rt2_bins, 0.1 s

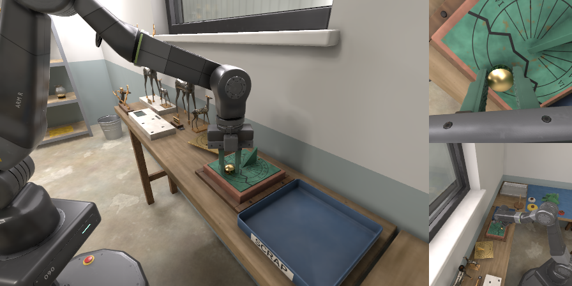R 587 169 57, 0 0 -100, 99 15 0, 29. Camera 626 -292 383, -15 87 -47, 99 15 -3

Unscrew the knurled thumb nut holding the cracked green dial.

0 128 128 128 128 129 170 255
